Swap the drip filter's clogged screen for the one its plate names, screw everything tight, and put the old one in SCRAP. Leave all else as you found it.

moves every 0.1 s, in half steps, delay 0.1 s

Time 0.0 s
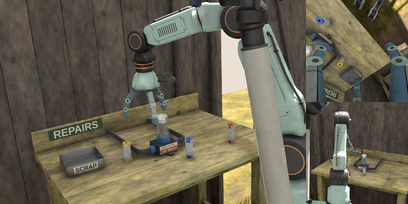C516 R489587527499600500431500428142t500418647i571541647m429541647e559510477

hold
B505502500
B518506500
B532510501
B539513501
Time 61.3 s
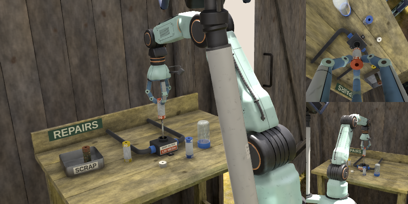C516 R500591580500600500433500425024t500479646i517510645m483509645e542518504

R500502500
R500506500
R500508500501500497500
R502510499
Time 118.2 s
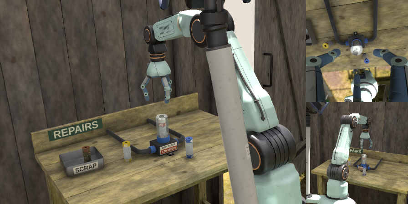C516 R501588580500600500599500489090t500447646i546527646m454527646e542518504

hold
hold
hold
hold
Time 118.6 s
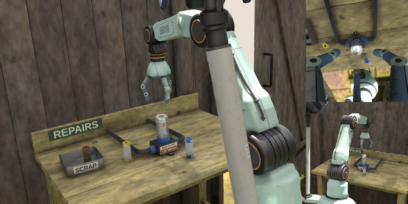C516 R501588580500600500599500489090t500447646i546527646m454526646e542518504

done
